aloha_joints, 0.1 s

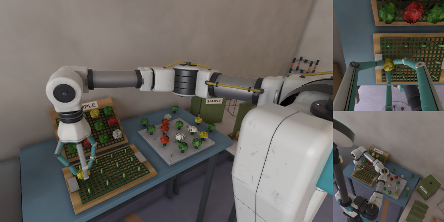R joints 87 -11 -85 65 -99 93 15, 470 257 871, 0 0 -100, -50 -86 -1, 28, tips 0 -19 197, 19 10 198, -17 12 198. Torso joints 303. Base. Camera -32 310 1345, 71 -53 -47, -57 -82 6
[1.523, -0.198, -1.479, 1.126, -1.733, 1.620, 0.271, 0.16, 0.000, -0.019, 0.197, 0.019, 0.010, 0.198, -0.017, 0.012, 0.198, 0.303, 0.000, 0.000, 0.000]

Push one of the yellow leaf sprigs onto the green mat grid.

[1.513, -0.199, -1.489, 1.118, -1.738, 1.614, 0.264, 0.14, 0.000, 0.011, 0.186, -0.021, -0.011, 0.180, 0.021, -0.011, 0.179, 0.302, 0.000, 0.000, 0.000]
